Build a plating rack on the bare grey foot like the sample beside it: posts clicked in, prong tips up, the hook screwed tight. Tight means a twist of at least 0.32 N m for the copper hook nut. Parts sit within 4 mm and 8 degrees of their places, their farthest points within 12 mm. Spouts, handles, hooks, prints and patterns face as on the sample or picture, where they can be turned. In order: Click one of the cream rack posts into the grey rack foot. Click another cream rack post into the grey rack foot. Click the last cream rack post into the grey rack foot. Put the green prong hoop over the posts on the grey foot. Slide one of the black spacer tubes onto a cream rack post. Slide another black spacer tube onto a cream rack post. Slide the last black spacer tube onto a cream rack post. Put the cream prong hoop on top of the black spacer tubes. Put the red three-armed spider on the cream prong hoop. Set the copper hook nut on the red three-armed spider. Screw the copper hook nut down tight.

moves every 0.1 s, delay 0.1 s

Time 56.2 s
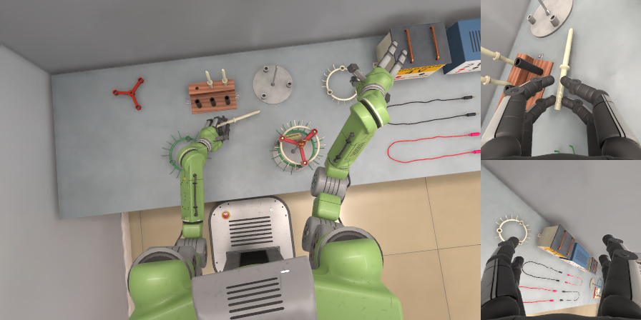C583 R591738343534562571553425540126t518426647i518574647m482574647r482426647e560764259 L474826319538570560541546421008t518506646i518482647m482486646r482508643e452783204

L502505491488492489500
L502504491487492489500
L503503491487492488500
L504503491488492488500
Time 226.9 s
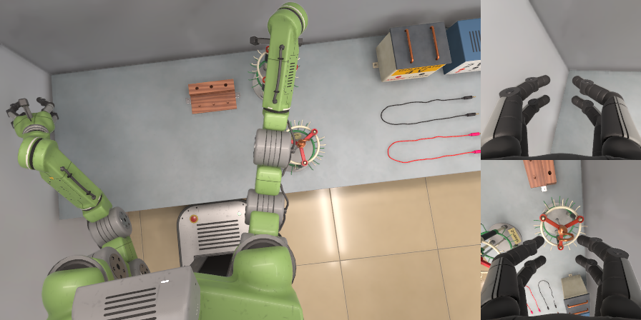C583 R523754359502599516503484599050t519467647i518533647m482533647r482466647e514722281 L340740315450561562587538532034t518525647i518475647m482474646r482527646e395756227

R496484463519500498500
R495485460520500498500
R495484458522500497500
R495483456523500497500
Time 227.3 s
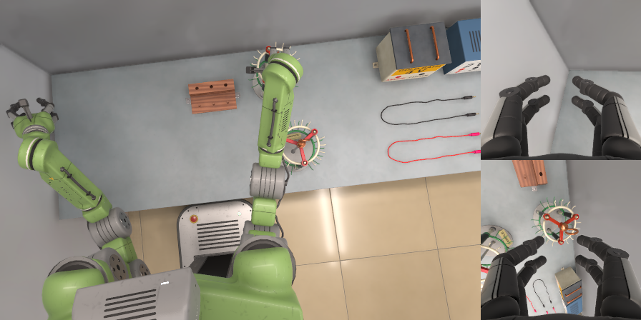C583 R521747344505590544502456590050t519467647i518533647m482533647r482467647e511739261 L340740314450561562587538532034t518525647i518475647m482474646r482527646e395756227

R496485461520500498500
R497489472514500499500
R499495485508500499500
R499499495
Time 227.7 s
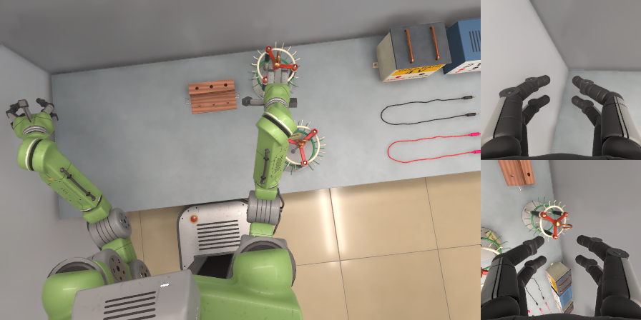C583 R519741331508575566500434575050t519467647i518533647m482533647r482467647e509753242 L340740314450561562587538532034t518525647i518475647m482474646r482527646e395756227

hold
hold
R501499498
hold
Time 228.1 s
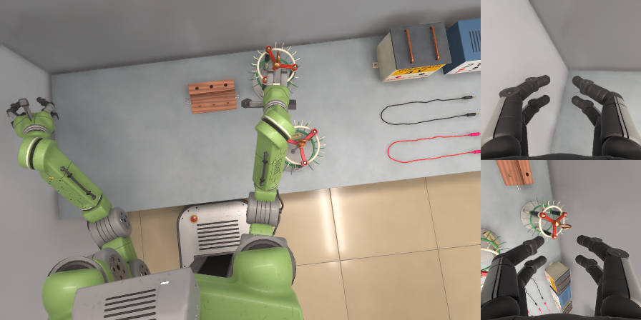C583 R519741331508574567500433574050t519467647i518533647m482533647r482467647e509755241 L340740315450561562587538532034t518525647i518475647m482474646r482527646e395756227

hold
R501500499
hold
R501500500
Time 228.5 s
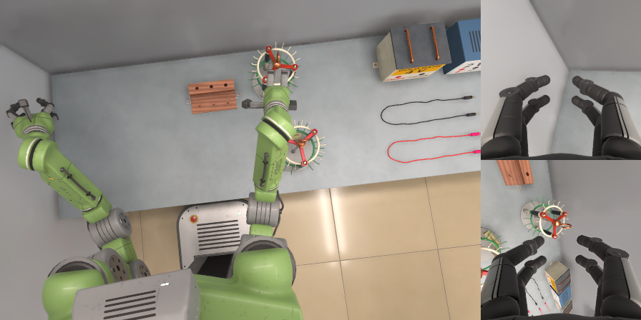C583 R519741330508574567500433574050t519467647i518533647m482533647r482467647e509754240 L340740314450561562587538532034t518525647i518475647m482474646r482527646e395757227

hold
hold
R501501503498500500500t500504500i500497500m500497500r500504500e501500510 Le500499500
R502504508495500501500t500509500i500491500m500491500r500509500
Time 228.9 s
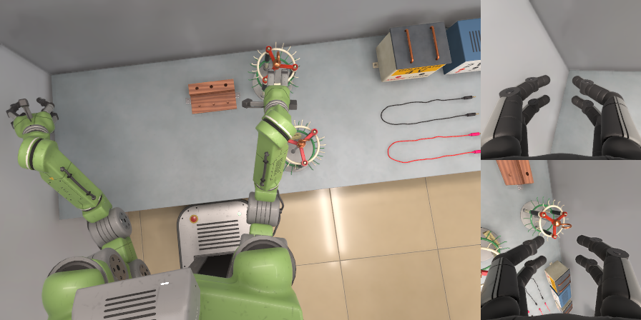C583 R519741331508574566500434575050t519467647i518533647m482533647r482467647e509754241 L340740315450561562587538532034t518525647i518475647m482474646r482527646e395757227

R502508518490499501500t500512500i500488500m500488500r500512500
R503510525486498501500t500512500i500488500m500488500r500512500
R504512530483498502500t500511500i500488500m500489500r500512500
R505514532482498502500t500509497i500488496m500488496r500513496
